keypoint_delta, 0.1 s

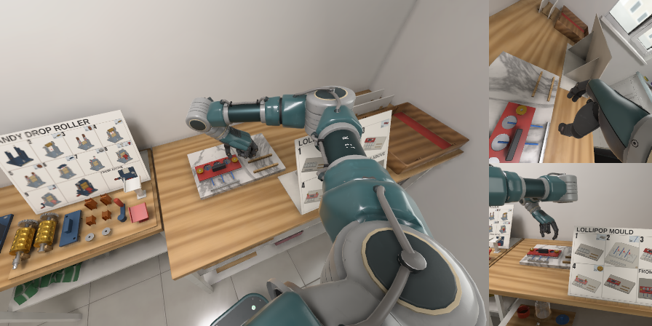R -17 521 460, 0 100 0, 99 -1 12, 57, tips 15 11 125, 24 83 125, 7 83 126, -10 40 66, -21 39 59. Base. Head -34 51. Camera 699, 0 78 63, 100 0 0

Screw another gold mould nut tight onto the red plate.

R501499496506501499497500498t500500500i500500500m500500500r500500500l500500500 B500500500
